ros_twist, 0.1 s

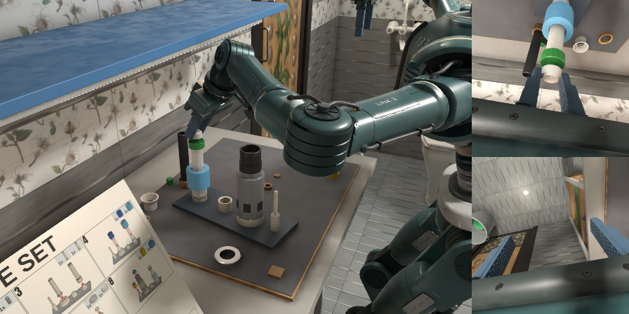R 309 -298 1191, 0 0 -100, 0 100 0, 110. L 539 283 1051, 53 -8 -85, 15 99 0, 27. Base. Camera 67 1016 1427, 40 -79 -46, -89 -45 -1

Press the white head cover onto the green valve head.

right_twist: {linear: {x: 0.000, y: 0.000, z: 0.000}, angular: {x: 0.00, y: 0.00, z: 0.00}}
right_gripper: {position: 0.110}
left_twist: {linear: {x: 0.001, y: 0.005, z: -0.045}, angular: {x: 0.00, y: 0.00, z: 0.00}}
left_gripper: {position: 0.018}
cmd_vel: {linear: {x: 0.000, y: 0.000}, angular: {z: 0.00}}
